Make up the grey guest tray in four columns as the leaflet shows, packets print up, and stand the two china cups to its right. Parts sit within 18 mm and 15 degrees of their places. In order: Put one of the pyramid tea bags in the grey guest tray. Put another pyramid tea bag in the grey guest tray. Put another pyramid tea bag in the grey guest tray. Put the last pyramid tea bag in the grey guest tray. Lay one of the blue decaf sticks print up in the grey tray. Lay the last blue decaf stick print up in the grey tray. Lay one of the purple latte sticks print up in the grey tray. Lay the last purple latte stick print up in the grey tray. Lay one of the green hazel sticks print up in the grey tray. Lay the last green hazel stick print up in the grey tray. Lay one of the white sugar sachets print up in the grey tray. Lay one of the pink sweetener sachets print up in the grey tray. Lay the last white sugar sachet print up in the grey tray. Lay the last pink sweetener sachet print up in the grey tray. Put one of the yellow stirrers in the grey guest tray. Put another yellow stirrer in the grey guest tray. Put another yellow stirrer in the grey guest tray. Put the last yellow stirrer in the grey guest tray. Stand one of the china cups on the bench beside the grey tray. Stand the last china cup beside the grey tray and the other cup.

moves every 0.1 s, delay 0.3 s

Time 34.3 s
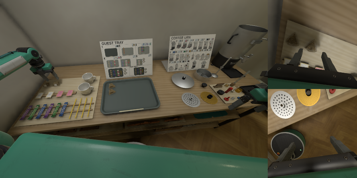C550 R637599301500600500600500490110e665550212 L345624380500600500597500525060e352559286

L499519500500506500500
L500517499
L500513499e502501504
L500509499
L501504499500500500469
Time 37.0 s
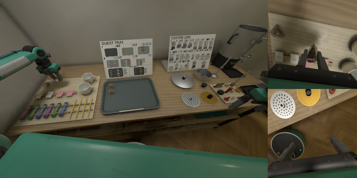C550 R637599301500600500600500490110e665550212 L363619374500600500599500510029e350558281

L538497487500517500500
L539497487500518499500
L540498487500518499500
L541499487500518500500
L541499487500518500500
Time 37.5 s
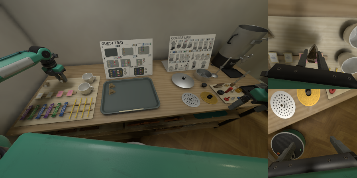C550 R637599301500600500600500490110e665550212 L376618370499600500599501490029e349557280

L540499487500518499500
L541499487500518499500
L540499487499518500500e505497513
L541499486499518500500
L541499487500518500500
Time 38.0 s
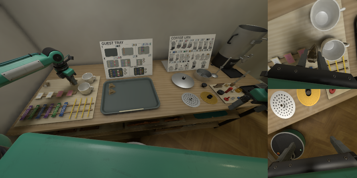C550 R637599301500600500600500490110e665550212 L398618363500600500590500456029e350558282

L540500487500518499500
L539499487500518499500
L541499486500518500500
L541501486500518500500
L540502487500518499500e515500523
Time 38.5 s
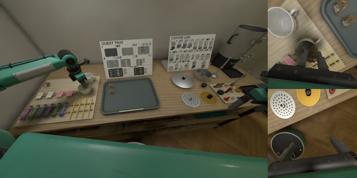C550 R637599301500600500600500490110e664550212 L421618356500600500570500428029e354558290

L539504487500518499500
L540507487500518500500
L539511487499518500500
L536515488499517500500
L532521489500514499500
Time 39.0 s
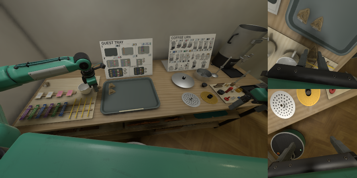C550 R637598300500600500600500490110e664550212 L443618349500600500541500409029e362558302

L526526491500510499500
L515526494
L505524497501502500500e505507504
L500518499e502505501
L499511500
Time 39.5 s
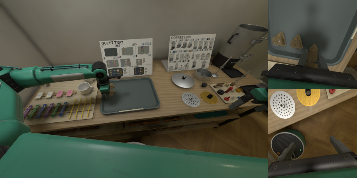C550 R637598300500600500600500490110e664550212 L462629342500600499513499401029e373564315

hold
hold
hold
hold
L499500499500500500519
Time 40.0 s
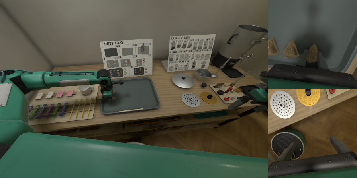C550 R637599300500600500600500490110e664550211 L463638342500600500511500401029e375568316

hold
hold
hold
L500499499
L500497499
L500494500
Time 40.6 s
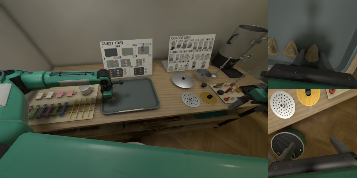C550 R637599300500600500600500490110e664550211 L463638342500600500512500401048e375568316

L499486500
L497478500500499499500
L488471502500495499500
L477468505500492500500
L465472508500489500500
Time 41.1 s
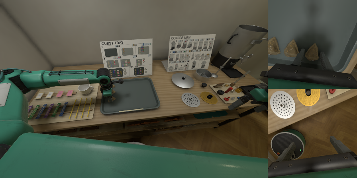C550 R637599300500600500600500490110e664550211 L463635342500600500512500401048e375567316

L457479510500486500500
L452485511500484500500e475488470
L451490511500485500512
L451494512500485500500
L450497512500484500500
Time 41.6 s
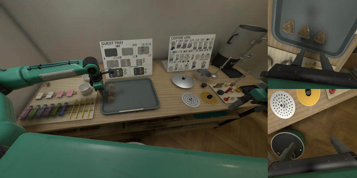C550 R637599300500600500600500490110e664550211 L449621346500600500529500404048e364561306

L450499512500485501500
L449499512500485501500
L450499512500485500500
L450499512500484500500
L450499512500484501500
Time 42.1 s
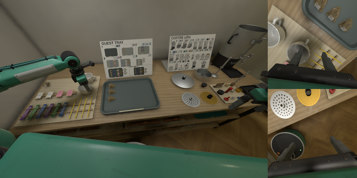C550 R637599301500600500600500490110e665550212 L422617353500600500555500417060e353558289

L451500511500485501500e494496487
L451500511500485501500
L450499512501485500500
L450499512501485500500
L450499512500485501500
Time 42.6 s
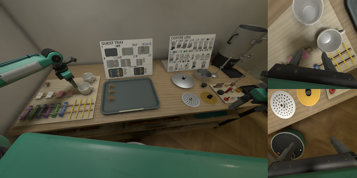C550 R637599301500600500600500490110e665550212 L395618360500600499577499436060e349557279

L451499512500485501500
L451499512501485501500
L451500512501484501500
L451500512500484501500e503498510
L451501512500485501500
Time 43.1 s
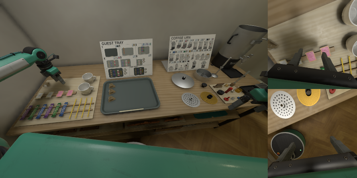C550 R637599301500600500600500490110e665550212 L367618368501600499592499461060e348557276

L451503512501485501500
L454506511501486501500
L460507510500487501500
L471509508500490501500
L482510505501493501500
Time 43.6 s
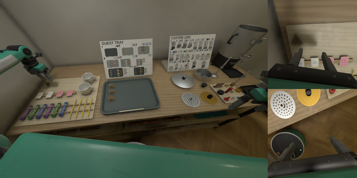C550 R637599301500600500600500490110e665550212 L340619375500600500600500490060e350557282

L491506502
L498500500500499500500
L501499500
L501499500
L500501499501499501500
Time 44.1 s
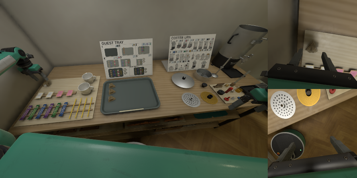C550 R637599300500600500600500490110e665550211 L326624378500600500600500507060e354560289

L499510498501495501500
L497520498500492500500
L498525499500494500500
L500524499
L500517498e502503506
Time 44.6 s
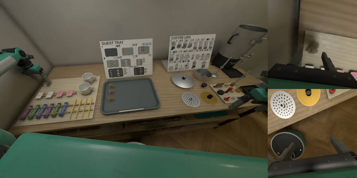C550 R637599301500600500600500490110e665550212 L325626378500600500599500510060e354560290

L500509499500500500469
L501504500
L501501499
hold
hold
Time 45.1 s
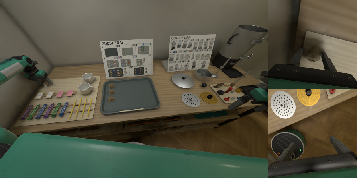C550 R637599301500600500600500490110e665550212 L325637378500600500599500516059e355563292

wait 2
L500498499
L500496499
L500488499
L502479498
L510472496
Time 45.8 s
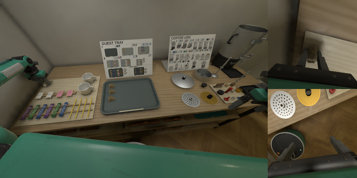C550 R637599300500600500600500490110e665550212 L325637378500600500599500516029e355564292

L519469493
L528473489
L534479487
L532486488
L525491491
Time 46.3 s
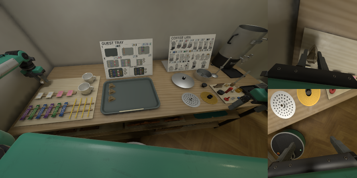C550 R637599300500600500600500490110e665550212 L329626377499600500599501516029e352560286

L515496494
hold
hold
L500499500
hold
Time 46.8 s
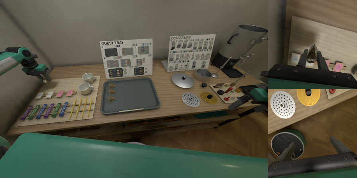C550 R637599301500600500600500490110e665550212 L343619371499600500599501516029e348558278

hold
hold
L501499499
hold
hold
hold
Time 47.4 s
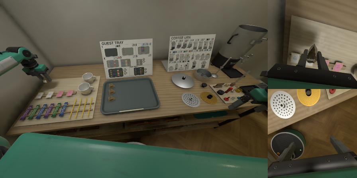C550 R637599301500600500600500490110e665550212 L343619372500600500599500516029e349558278

L512497495500504500500
L525495491500509500500
L536495487500514500500
L542497484500516499500
L548498482500518499500
L549498482500519500500
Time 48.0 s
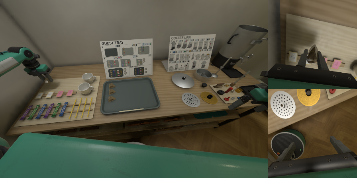C550 R637599301500600500600500490110e665550212 L349618370500600500600500509029e348557276

L550498482500519500500e499497498
L551499481499519499500e499497500
L550499481499519499500e501500503
L549499482500519499500e501500507
L550499482500519499500
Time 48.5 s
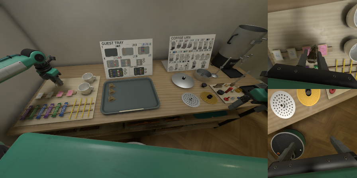C550 R637599301500600500600500490110e665550212 L374618360499600500597501475029e346557271

L551499482500519499500
L550500482499519500500
L549500482499518500500
L550499482500519499500
L550499481500519499500
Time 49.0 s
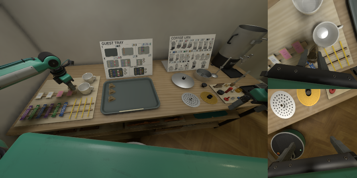C550 R637599301500600500600500490110e665550212 L402617350500600500582501442029e347557274

L548499481500518499500e513499528
L549500482500518499500
L549502482500519500500
L549505482499519500500
L548510482499519500500
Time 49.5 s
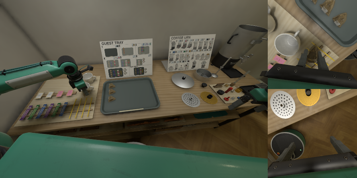C550 R637599301500600500600500490110e665550212 L429617340500600500556500417029e352557287

L545515483500518499500
L541522484500516499500
L534527487500512499500e527515527
L520528492500506499500e518512516
L507527496500502500500
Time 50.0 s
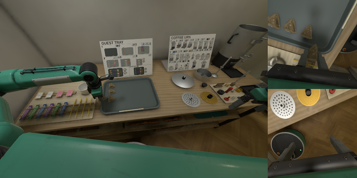C550 R637598301500600500600500490110e664550212 L455621330500600500523500403029e365561307

L500520498
L499512499
hold
L499501500
hold
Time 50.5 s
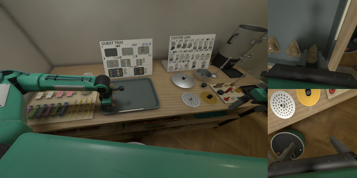C550 R637599300500600500600500490110e664550211 L465636327499600500512500401029e374568315

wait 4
L498500499
hold
hold
hold
L500499499500500500519
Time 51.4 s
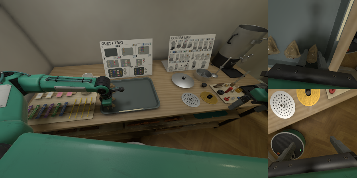C550 R637599301500600500600500490110e664550212 L465638327500600500512500401029e374569315

hold
hold
hold
L499498500
L499497500
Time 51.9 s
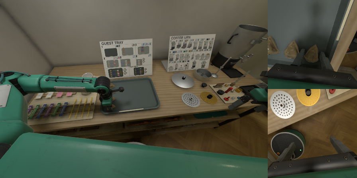C550 R637599301500600500600500490110e664550212 L465638327500600500512500401048e374569315

L499491499
L499482499
L494477499500497500500
L485476498500492500500
L477480497500488499500
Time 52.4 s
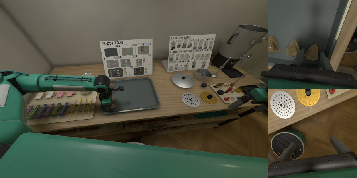C550 R637599300500600500600500490110e664550212 L465635327500600500512500401048e373568314

L472486497500485500500
L470493497500483500500
L469497497500482500500
L469499497500482500490
L469499497500482500500
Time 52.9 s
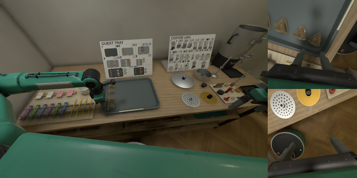C550 R637599301500600500600500490110e664550212 L454625326500600500532500405048e365563306

L468499496500482500500
L469500496500482501500
L469500497500483501500
L469499497500483500500
L469499497500482500500
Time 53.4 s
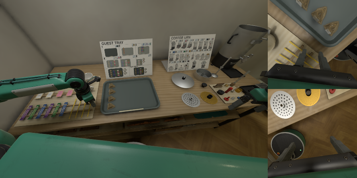C550 R637599301500600500600500490110e664550212 L437624325500600500562500422038e353561289

L469499497500482500500
L469500497500482500500
L469500497500482500500
L469500497500483501500
L469499497500483501500
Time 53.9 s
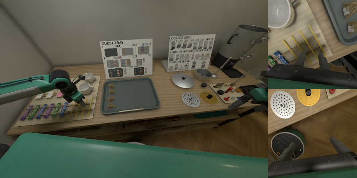C550 R637599301500600500600500490110e665550212 L421624324500600500585499447038e346559271

L469499497501482500500
L470499496501482500500
L469499496500482500500
L469500497500483500500
L471500497500484500500e499499481
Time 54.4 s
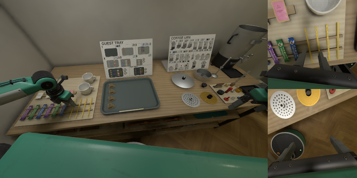C550 R637599301500600500600500490110e665551212 L404625322500600500598500479038e342556255

L474499497500485500500e499501483
L482499498500490501500
L492499499500496501500
L499500499500499500500
hold
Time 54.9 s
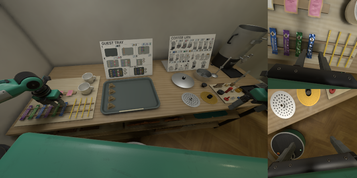C550 R637599301500600500600500490110e665551212 L388624321500600500600500509038e342554242

hold
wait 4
L500509499
L500519499
L499522500
L499520500500501500500
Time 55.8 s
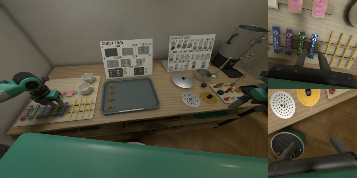C550 R637599301500600500600500490110e665551212 L387625321500600500599500511038e342554241

L500514499
L500508499500500500480
L500504499
hold
hold
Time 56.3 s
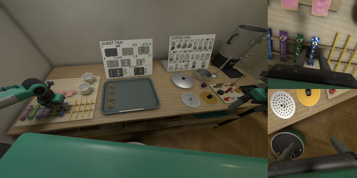C550 R637599301500600500600500490110e665551212 L387635321500600500600500510038e342554244

hold
hold
hold
L500498499
L500495499
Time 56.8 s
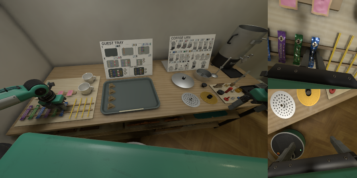C550 R637599301500600500600500490110e665551212 L387636321500600499599500510018e342554245

L500488499
L502481500
L510475504
L519472509
L527476514
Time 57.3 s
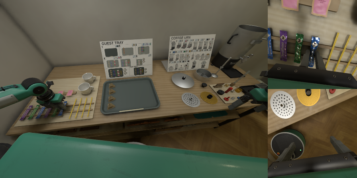C550 R637599301500600500600500490110e665551212 L387633321500600500599500510018e342554244

L531482516
L529487514
L522492510
L512496505
L504498501
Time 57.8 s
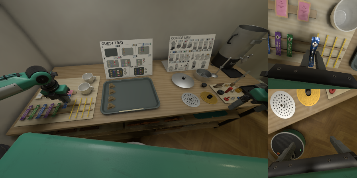C550 R637599301500600500600500490110e665551212 L400620328500600500599500510018e342555253

hold
hold
L510498505
L522496511
L532497516e509502539
L539498519e513501546
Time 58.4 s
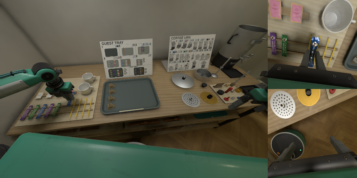C550 R637599301500600500600500490110e665550212 L405619330500600500599500510018e343556260

L543497522501499500500
L545498523
L546499523
L546499523
L547499523e531500547
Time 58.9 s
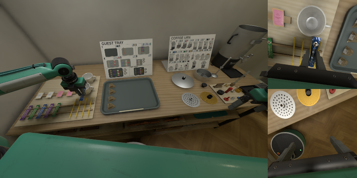C550 R637599301500600500600500490110e665551212 L423618339500600500599500511018e350558282

L546500523
L546502523
L545506522
L544512522
L542516521501499500500
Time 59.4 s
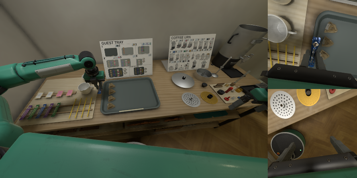C550 R637598300500600500600500490110e664550212 L449617352500600500599500511018e366558308

L537523519
L529528515
L517528509e519512510
L507525503e510511504
L500518500e502507500
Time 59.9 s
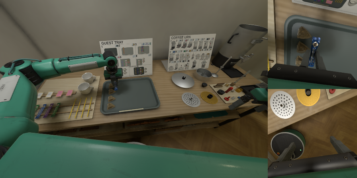C550 R637598300500600500600500490110e664550211 L473625364499600500599501512018e387564326

L498511499
L498504500
hold
hold
hold
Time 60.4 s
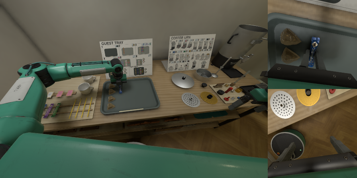C550 R637599300500600500600500490110e664550211 L478637366500600500599500512018e393569329

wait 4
L499499499500500500508
hold
hold
L499499500
L499498500
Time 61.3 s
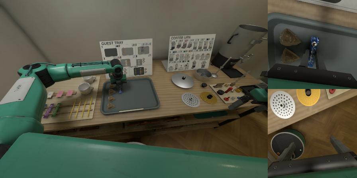C550 R637599300500600500600500490110e664550211 L478638366500600500599500512026e393570329

L499496499
L499490499
L498482499
L491475496
L480470491
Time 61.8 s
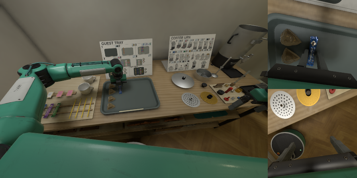C550 R637599300500600500600500490110e664550211 L477637366500600500599500512026e393569329

L469472487
L460477483
L455483482499500500512
L453488481e463491468
L452493480e463493464
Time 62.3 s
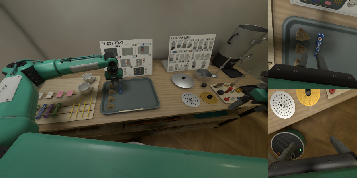C550 R637599300500600500600500490110e664550211 L469624363500600501599500512026e384564324

L452496480500501500500e466495462
L452498480
L451499480
L452500480
L452500480
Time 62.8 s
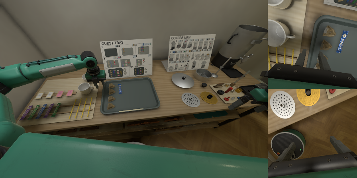C550 R637599300500600500600500490110e664550211 L444619353500600500599500511038e364560305

L452499480
L452499480
L451500479
L451500480
L453499481
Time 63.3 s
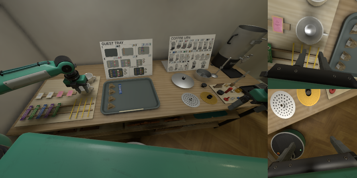C550 R637599301500600500600500490110e664550212 L420619344500600500599500511038e349558280

L453499480
L453500480e495497457
L453500480e497498459
L452501480500501500500e499498462
L452502480e501498465
